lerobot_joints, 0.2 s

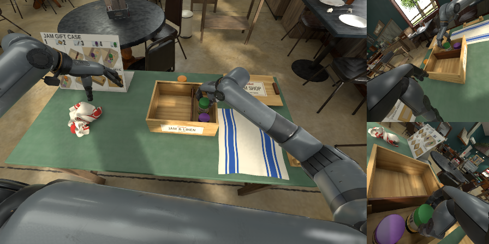R joints 37 34 -47 98 47 -59 6, 593 -30 113, -1 0 -100, 66 75 -1, 46, tips 17 14 124, 26 78 125, 6 76 124, -14 43 57. L joints -12 72 18 125 89 -68 -15, 470 359 261, 0 0 -100, -76 64 0, 96, tips 17 13 122, 29 -106 123, 6 -107 125, -18 -107 121. Torso joints 746. Base. Head 8 58. Camera 119 10 666, 52 7 -85, 14 -99 0
{"right_j1.pos": 37.2, "right_j2.pos": 34.2, "right_j3.pos": -47.4, "right_j4.pos": 97.6, "right_j5.pos": 47.5, "right_j6.pos": -59.5, "right_j7.pos": 5.9, "right_grip.pos": 48, "right_thumb_x.pos": 16.6, "right_thumb_y.pos": 14.3, "right_thumb_z.pos": 123.6, "right_index_x.pos": 26.3, "right_index_y.pos": 77.7, "right_index_z.pos": 124.6, "right_middle_x.pos": 5.6, "right_middle_y.pos": 75.9, "right_middle_z.pos": 124.5, "right_ring_x.pos": -13.6, "right_ring_y.pos": 43.2, "right_ring_z.pos": 56.6, "left_j1.pos": -12.1, "left_j2.pos": 72.4, "left_j3.pos": 17.7, "left_j4.pos": 124.8, "left_j5.pos": 88.7, "left_j6.pos": -68.2, "left_j7.pos": -15.4, "left_grip.pos": 100, "left_thumb_x.pos": 16.9, "left_thumb_y.pos": 12.7, "left_thumb_z.pos": 122.0, "left_index_x.pos": 29.1, "left_index_y.pos": -106.0, "left_index_z.pos": 123.5, "left_middle_x.pos": 5.6, "left_middle_y.pos": -106.9, "left_middle_z.pos": 124.6, "left_ring_x.pos": -18.0, "left_ring_y.pos": -107.0, "left_ring_z.pos": 121.0, "t1.pos": 745.8, "forward.pos": 0.0, "left.pos": 0.0, "turn_left.pos": 0.0, "pan.pos": 7.9, "tilt.pos": 58.0}

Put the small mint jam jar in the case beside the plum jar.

{"right_j1.pos": 37.0, "right_j2.pos": 34.0, "right_j3.pos": -47.6, "right_j4.pos": 97.0, "right_j5.pos": 47.3, "right_j6.pos": -58.8, "right_j7.pos": 5.5, "right_grip.pos": 33, "right_thumb_x.pos": 20.0, "right_thumb_y.pos": 49.4, "right_thumb_z.pos": 114.6, "right_index_x.pos": 25.4, "right_index_y.pos": 59.1, "right_index_z.pos": 120.7, "right_middle_x.pos": 5.6, "right_middle_y.pos": 58.4, "right_middle_z.pos": 118.6, "right_ring_x.pos": -13.5, "right_ring_y.pos": 43.2, "right_ring_z.pos": 56.6, "left_j1.pos": -12.3, "left_j2.pos": 72.4, "left_j3.pos": 17.8, "left_j4.pos": 124.8, "left_j5.pos": 88.7, "left_j6.pos": -68.2, "left_j7.pos": -15.4, "left_grip.pos": 100, "left_thumb_x.pos": 16.9, "left_thumb_y.pos": 12.6, "left_thumb_z.pos": 122.0, "left_index_x.pos": 29.1, "left_index_y.pos": -106.0, "left_index_z.pos": 123.5, "left_middle_x.pos": 5.6, "left_middle_y.pos": -106.9, "left_middle_z.pos": 124.6, "left_ring_x.pos": -18.0, "left_ring_y.pos": -107.0, "left_ring_z.pos": 121.0, "t1.pos": 745.9, "forward.pos": 0.1, "left.pos": 0.0, "turn_left.pos": 0.0, "pan.pos": 7.9, "tilt.pos": 58.0}
